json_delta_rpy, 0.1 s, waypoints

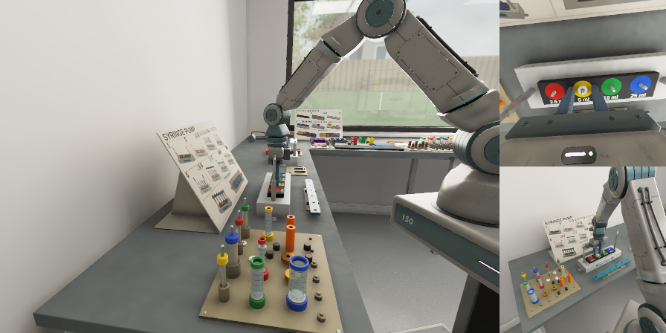R 454 -332 74, -1 0 -100, -34 -94 0, 32. Camera 679 421 338, -17 -95 -26, -98 18 -1

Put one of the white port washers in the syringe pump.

{"arm": {"position": {"x": 0.5, "y": -0.1, "z": -1.2}, "rotation": {"roll": 0.4, "pitch": 0.2, "yaw": 0.0}, "grip": 0.33}}
